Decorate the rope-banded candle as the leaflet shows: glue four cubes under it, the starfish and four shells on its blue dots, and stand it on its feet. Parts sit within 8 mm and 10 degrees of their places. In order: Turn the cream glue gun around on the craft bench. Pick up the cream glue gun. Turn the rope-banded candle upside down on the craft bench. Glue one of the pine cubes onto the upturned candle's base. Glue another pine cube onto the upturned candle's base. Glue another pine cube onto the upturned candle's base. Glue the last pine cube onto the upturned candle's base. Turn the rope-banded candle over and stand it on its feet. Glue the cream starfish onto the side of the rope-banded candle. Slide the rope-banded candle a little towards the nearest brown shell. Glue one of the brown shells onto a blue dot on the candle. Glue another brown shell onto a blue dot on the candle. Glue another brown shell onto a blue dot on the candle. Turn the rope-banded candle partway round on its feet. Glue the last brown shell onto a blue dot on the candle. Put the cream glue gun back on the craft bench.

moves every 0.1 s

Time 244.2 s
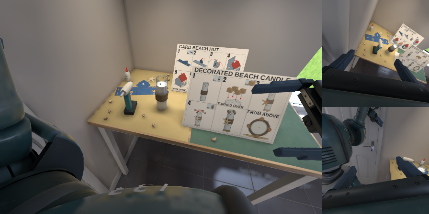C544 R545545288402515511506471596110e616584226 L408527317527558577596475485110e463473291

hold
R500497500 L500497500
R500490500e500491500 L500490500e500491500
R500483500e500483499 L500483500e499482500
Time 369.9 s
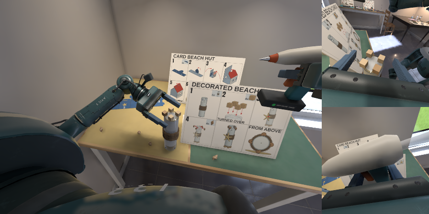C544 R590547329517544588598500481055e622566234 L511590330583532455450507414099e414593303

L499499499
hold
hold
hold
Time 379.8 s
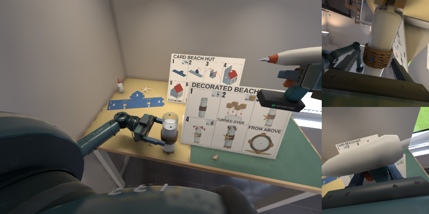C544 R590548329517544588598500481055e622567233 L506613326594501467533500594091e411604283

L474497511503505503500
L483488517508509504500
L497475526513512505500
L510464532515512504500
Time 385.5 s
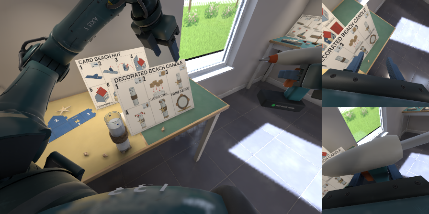C544 R590548329517544588598500481055e622567233 L505544352536582545579499438061e423541330

B496504478
B498502490
hold
hold
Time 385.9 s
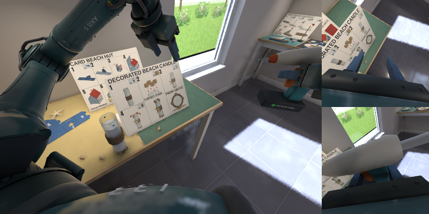C544 R590548329517544588598500481055e622567233 L505544352536582545579499438061e423541330

hold
hold
hold
L499500502500498499500
L498499505499496497500
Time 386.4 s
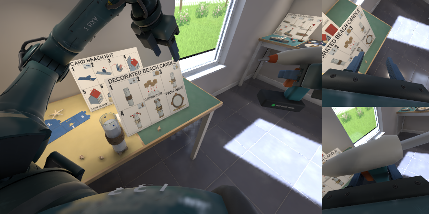C544 R590548329517544588598500481055e622567233 L505544353536582545579499439061e422541330

Re500501500 L497499508497492494500e499508500
L495499513495488491500e501513500
L493500517494485488500e500516499
L489500522493481486500e495518497
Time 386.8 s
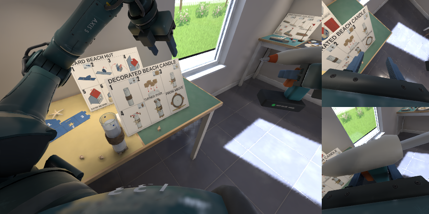C544 R590548329517544588598500481055e622567234 L503544358539580546587485453061e422546330

L484501526492477484500e494520496
L479504530490473483500e496523496
L473507533488470481500e494526494
L466510536487467479500e491526491
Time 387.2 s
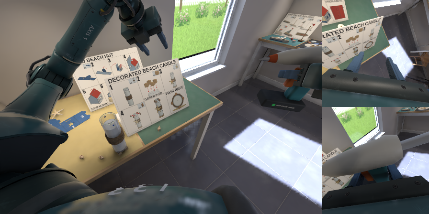C544 R590548329517544588598500481055e622567234 L494545370541577549590458491061e420555328

L457515537487463479500e490527489
L449521538486460479500e490529487
L441526536485458479500e489528485
L432531533485455479500e487527482
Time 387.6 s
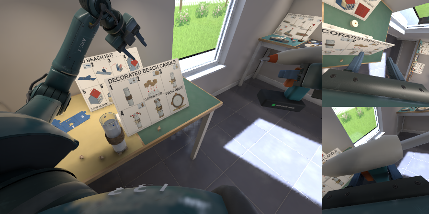C544 R590548329517544588598500481055e622567234 L474553386535576555561437548061e415567322

L425535527485453480500e486526480
L419539521486453481500e484524478
L413541513487452483500e483522476
L409542505488451484500e483519475
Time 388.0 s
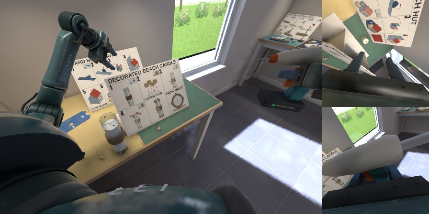C544 R590548329517544588598500481055e622567233 L440569396519580557496442582061e409577313

L408542496489451486500e483516474
L408540487491453488500
L410536480493454490500
L415532475494457492500e484508476
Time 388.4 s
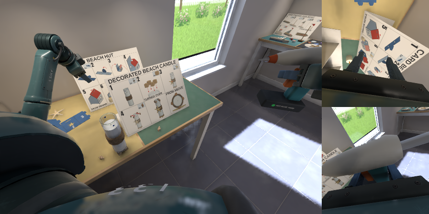C544 R590548329517544588598500481055e622567233 L401586391497585552433460563061e402584302

L422528470495460494500e484504477
L428522467496463496500e485502478
L436517467497466498500e487501481
L444513468498470499500e489501483
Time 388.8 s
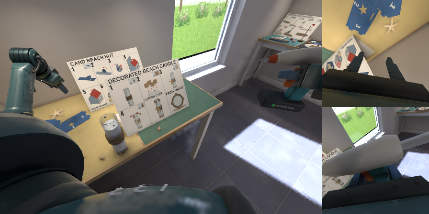C544 R590548329517544588598500481055e622567233 L370596378479589540407469520061e396585293

L453510471499475499500e491500486
L463506475499480500500e493499488
L472504480499485500500e494499491
L481502486500490501500e496499494
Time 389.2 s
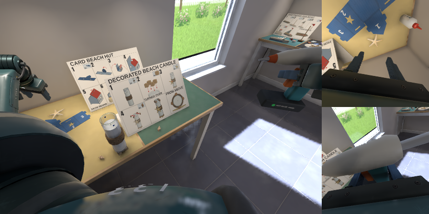C544 R590548329517544588598500481055e622567234 L354599367469590531405470491061e393585288

L490502493500494500500e498499496
Le499499499
L500500500
hold
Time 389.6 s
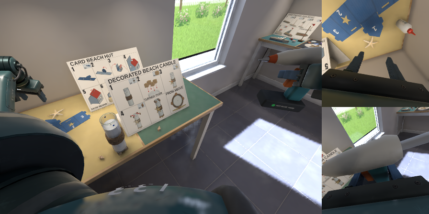C544 R590548329517544588598500481055e622567233 L351600366467590529406471485061e392585287

hold
B501501500
B503505500
B508512501
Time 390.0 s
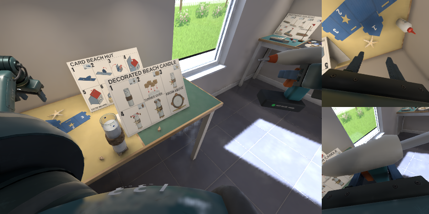C544 R590548329517544588598500481055e622567233 L351599366467590529406470486061e392585287

B513520501
L499502501 B517527502
B520531502
B522533502
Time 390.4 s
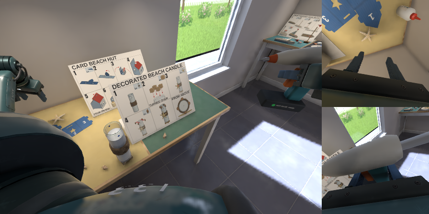C544 R590548329517544588598500481055e623567232 L351600366467590529406470486061e393585285

B521533501
B519530501
B516526501
B512519501
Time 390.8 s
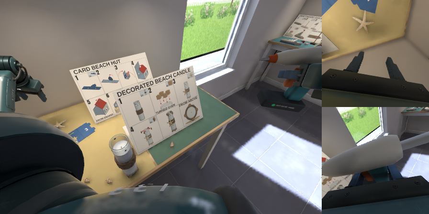C544 R590548329517544588598500481055e622567232 L351600366468590529406471486061e393585285

B508512501
hold
hold
hold
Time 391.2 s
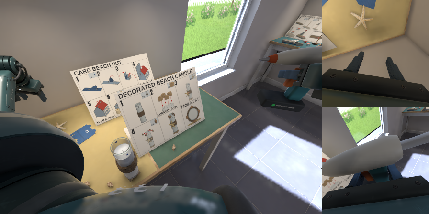C544 R590548329517544588598500481055e621567234 L351600366467590529406470486061e392585287

hold
hold
hold
hold
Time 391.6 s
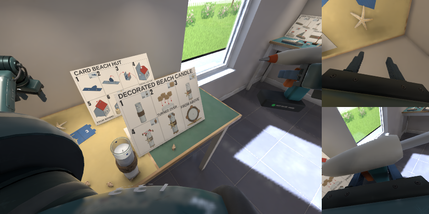C544 R590548329517544588598500481055e622567233 L351600366467590529406470486061e392585287

L501510501494501496500
L504521502487502492500
L509533500483501488500e496480518
L513541496482499486500e498481517
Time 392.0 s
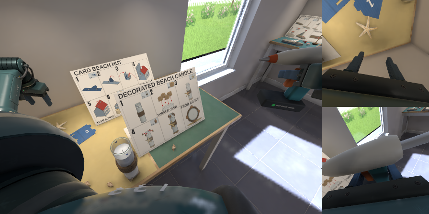C544 R590548329517544588598500481055e622567233 L354610366480597512402481492061e391580291

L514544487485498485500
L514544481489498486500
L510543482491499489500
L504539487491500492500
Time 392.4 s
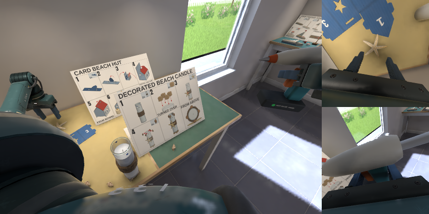C544 R590548329517544588598500481055e622567234 L359629359498600495400498492061e393579295

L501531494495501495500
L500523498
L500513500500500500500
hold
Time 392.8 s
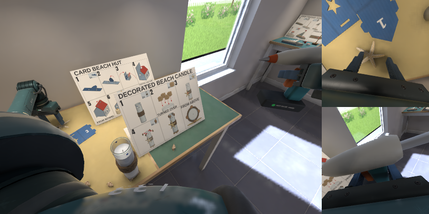C544 R590548329517544588598500481055e622567234 L359637359501600491400500492061e395579298

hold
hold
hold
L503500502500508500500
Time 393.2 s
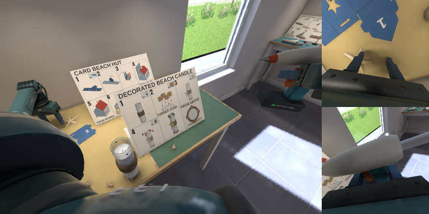C544 R590548329517544588598500481055e622567234 L359637359501600491400500493061e395579298

L506500504500518500500
L508500506500525500500
L509500507500528500500
L509499507500530500500
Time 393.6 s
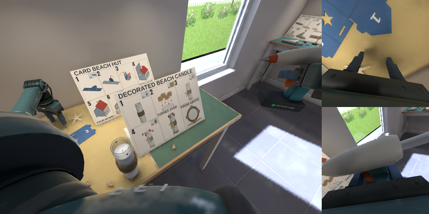C544 R590548329517544588598500481055e622567234 L362637361497600492405500530061e395579298

L510500507500531500500
L510500508500530500500
L510500508500530499500
L510499508500530499500
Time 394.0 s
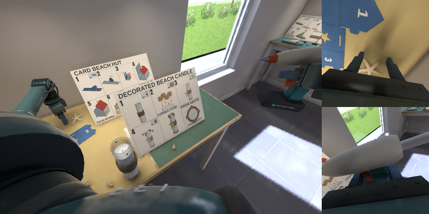C544 R590548329517544588598500481055e622567234 L367637364494600493427500568061e394579297

L510499508500530500500
L510500508500530500500
L510500507500529499500
L508500506500524499500
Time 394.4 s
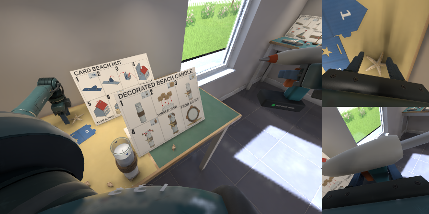C544 R590548329517544588598500481055e622567234 L371637368492600496462500593061e394579297

L505500505501517500500
L503500502501509500500
L501500500500503500500
hold
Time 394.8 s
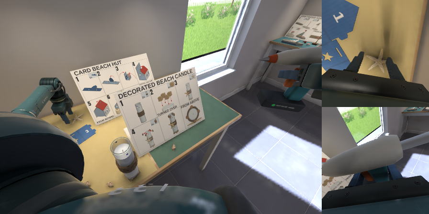C544 R590548329517544588598500481055e622567234 L372637369491600498473500596061e393578296

hold
L507501507500500498500
L513502513501500496500
L516502515501500495500
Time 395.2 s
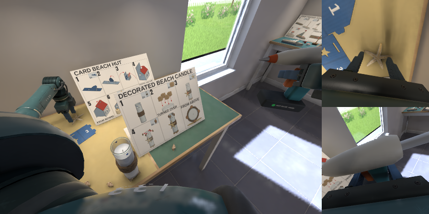C544 R590548329517544588598500481055e622567233 L376638372495600499473500596061e395578299

L513502513501499496500
L508501508
hold
hold
hold
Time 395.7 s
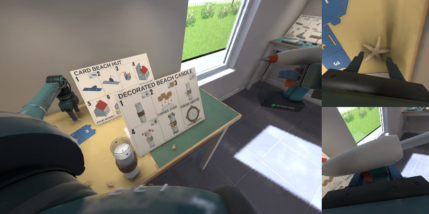C544 R590548329517544588598500481055e622567234 L379638375497600499473500596061e398578303

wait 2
L499502500
L499505500500501500492
L500506500
L500505500
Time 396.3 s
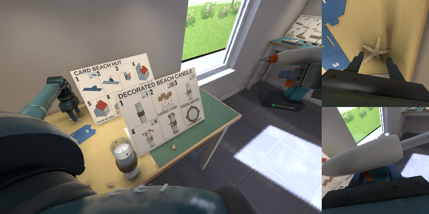C544 R590548329517544588598500481055e622567233 L378639375498600499474500596061e399579303

L500505499
L500506499
L500506499
L500505500
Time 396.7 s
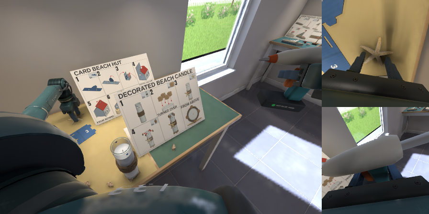C544 R590548329517544588598500481055e622567234 L378642375498600499474500596053e399579303

L500505500
L500505500
L500505500
L500505500
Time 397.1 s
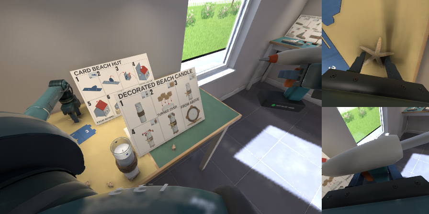C544 R590548329517544588598500481055e622567234 L378643375497600499474500596053e400580304

L500500500
hold
hold
hold
